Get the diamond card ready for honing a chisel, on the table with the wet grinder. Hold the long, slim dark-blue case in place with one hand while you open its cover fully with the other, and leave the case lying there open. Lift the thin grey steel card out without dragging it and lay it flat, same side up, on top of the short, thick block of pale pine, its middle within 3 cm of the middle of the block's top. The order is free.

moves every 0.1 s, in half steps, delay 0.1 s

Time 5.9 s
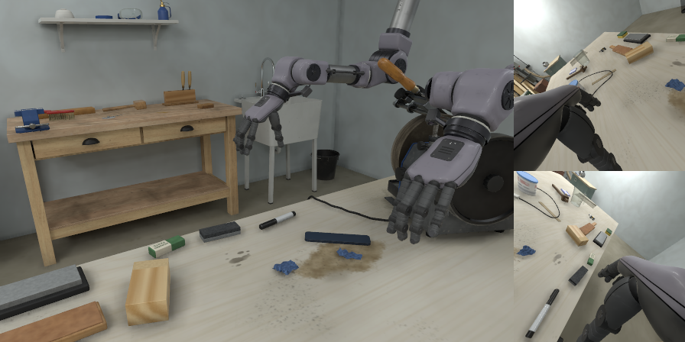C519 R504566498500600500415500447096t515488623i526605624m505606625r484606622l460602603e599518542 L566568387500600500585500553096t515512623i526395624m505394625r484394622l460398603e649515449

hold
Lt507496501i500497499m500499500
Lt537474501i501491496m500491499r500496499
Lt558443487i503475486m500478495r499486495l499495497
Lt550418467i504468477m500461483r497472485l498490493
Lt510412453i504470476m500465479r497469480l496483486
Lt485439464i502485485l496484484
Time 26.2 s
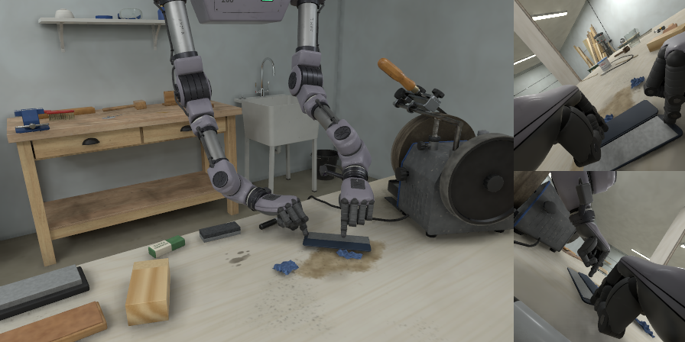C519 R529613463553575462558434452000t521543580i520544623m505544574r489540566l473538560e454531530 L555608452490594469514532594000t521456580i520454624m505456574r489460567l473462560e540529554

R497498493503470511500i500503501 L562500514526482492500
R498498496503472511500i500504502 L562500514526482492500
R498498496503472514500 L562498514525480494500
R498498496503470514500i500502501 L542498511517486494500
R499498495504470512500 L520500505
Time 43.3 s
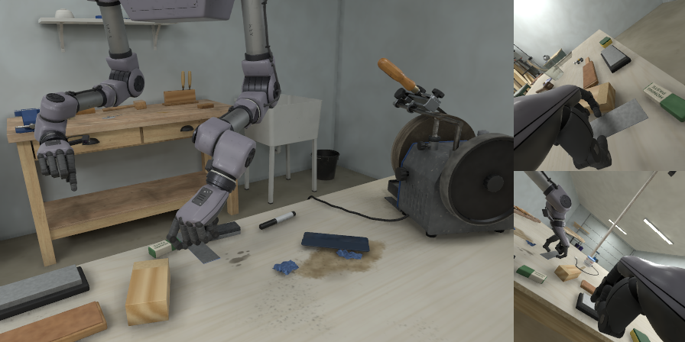C519 R388579462527585454543447427000t521544580i520547625m505544574r489540566l473538560e393528571 L466602426499600500576500565020t515478608i523431609m505455563r488458556l472461551e503531514

L455492447500528500500
L456492448500528500500
L456490448500528500500
L455490447500528500500
L459492452500526500500
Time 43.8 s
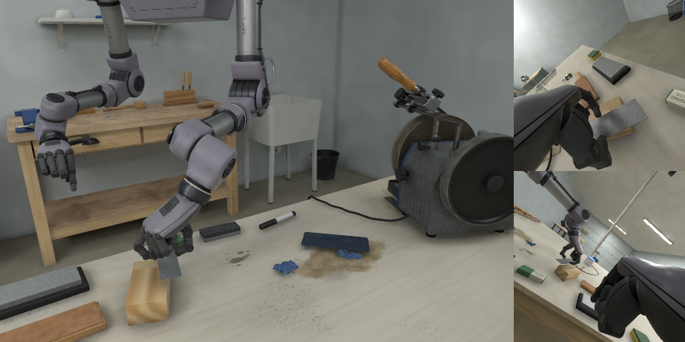C519 R388579462526585454543447427000t521544580i520547625m505544574r489540566l473538560e393528571 L453600411500600500591500542020t515478608i523431609m505455563r488458556l472461551e495533494

L474494470500516500500
L492498490
hold
hold
L503518499
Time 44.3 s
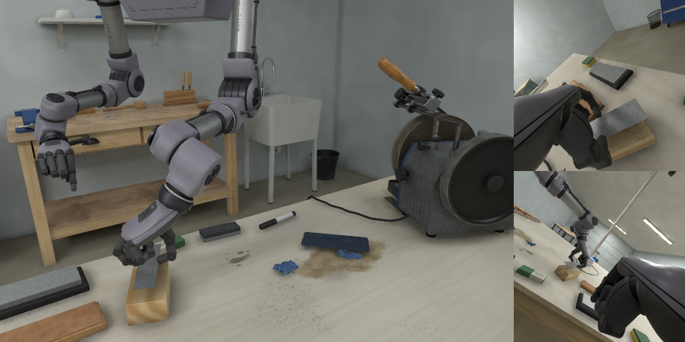C519 R388579462527585454543447427000t521544580i520547625m505544574r489540566l473538560e393528571 L447599404500600500595500531020t515478608i523431609m505455563r488458556l472461551e490531484

L505536499
L504534498
L501522498
L500514500
L500510500
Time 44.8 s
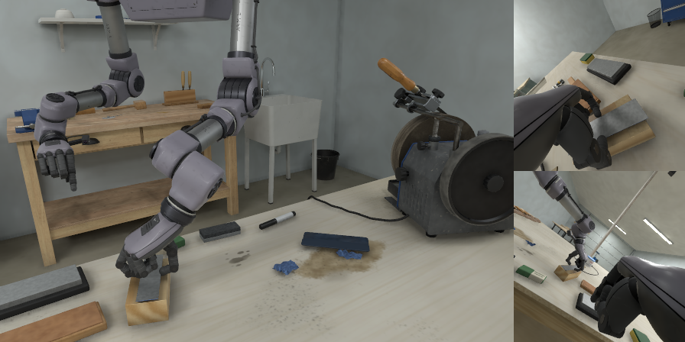C519 R388579462526585454543447427000t521544580i520547625m505544574r489540566l473538560e393528571 L448605404500600500595500531020t515478608i523431609m505455563r488458556l472461551e490531482

L500504500
hold
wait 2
Lt502494498i499506498r500499500l500499500
Lt501498500i500502500r500499500
Lt500501500i500499500r500501500l500501500
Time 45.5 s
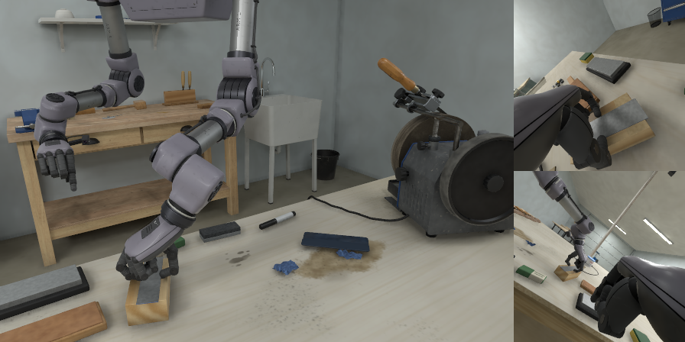C519 R388579462527585454543447427000t521544580i520547625m505544574r489540566l473538560e393528571 L448606404500600500595500531020t515478608i523431609m505455563r488458556l472460551e490531482

Lr500501500l500501500
Lt500502500
Lt500502500i500498500
Lt500504500i500496500
Lt500508501i501493500m500501503r500501503l500501502
Li501493501m500501507r500501505l500501505
Li500494501m500502507r500501505l500501506
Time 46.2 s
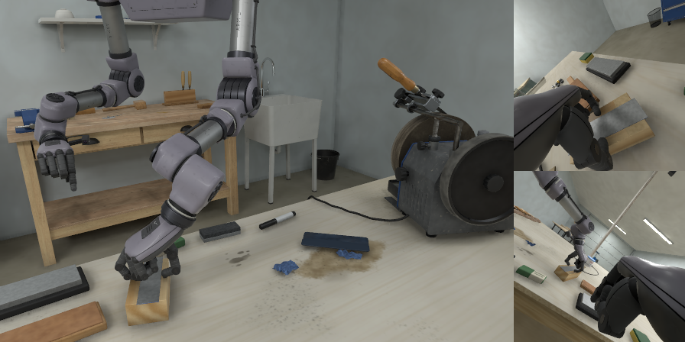C519 R388579462527585454543447427000t521544580i520547625m505544574r489540566l473538560e393528571 L448606404500600500595500531026t515482608i523427609m505456564r488458556l473461552e490531482

L500500500i500498500m500500506r500501506l500501505
L502494501m500500504r500501505
L500484500m500499503r500500504l500500502
L500464500t500499499m500500502r500500502
L501446503t500498499
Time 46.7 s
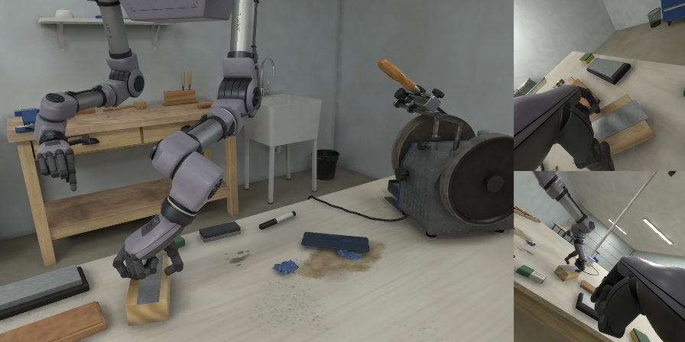C519 R388579462527585454543447427000t521544580i520547625m505544574r489540566l473538560e393528571 L448605404500600500595500531033t515487609i524422609m505457573r489460565l473463559e490531483

L514438515
L526436530t500499500i500501500
L532436536
L535434535
L533436534
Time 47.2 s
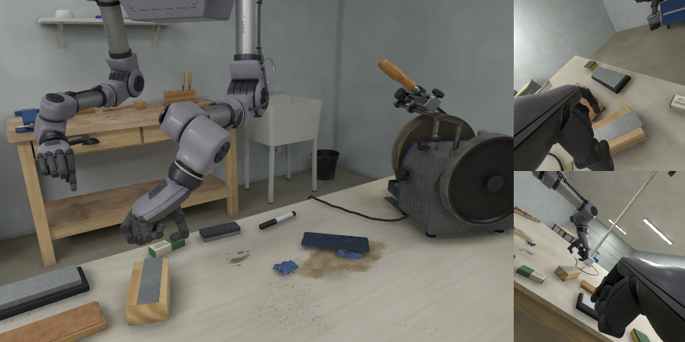C519 R388579462527585454543447427000t521544580i520547625m505544574r489540566l473538560e393528571 L453588409500600499595500531030t515485608i524423609m505457574r489460566l473462559e496532492

L534438537
L534436537
L532440533
L518464520502502501500
hold
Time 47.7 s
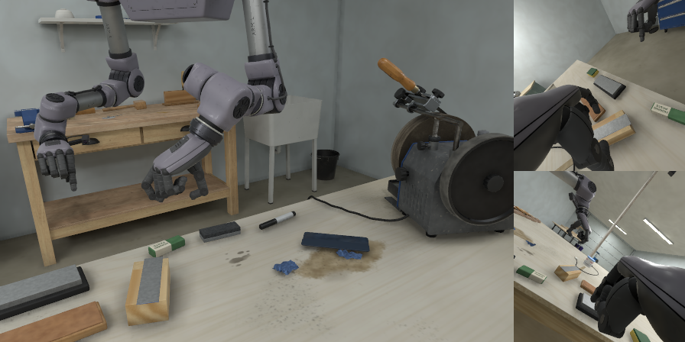C519 R388579462527585454543447427000t521544580i520547625m505544574r489540566l473538560e393528571 L462570418500600499595500531030t515485608i524423609m505457574r489460566l473462559e508532500

L500498500
hold
hold
hold
hold
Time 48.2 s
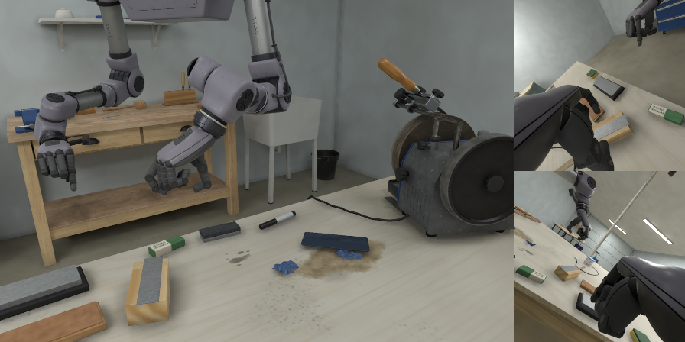C519 R388579462527585454543447427000t521544580i520547625m505544574r489540566l473538560e393528571 L462569419499600500595501530030t515485608i524423609m505457574r489460566l473462559e510532500

hold
hold
hold
hold
hold
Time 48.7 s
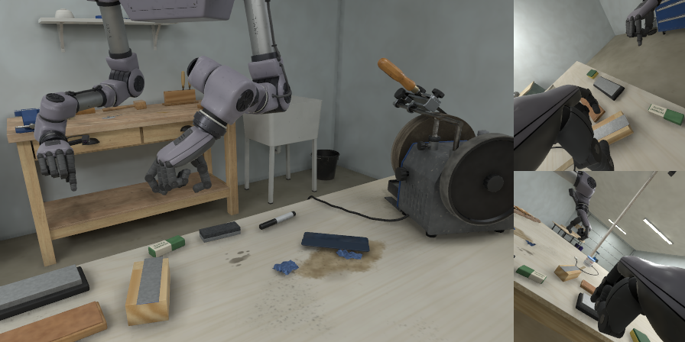C519 R388579462527585454543447427000t521544580i520547625m505544574r489540566l473538560e393528571 L462569419499600500595501530030t515485608i524423609m505457574r489460566l473462559e510532500

done
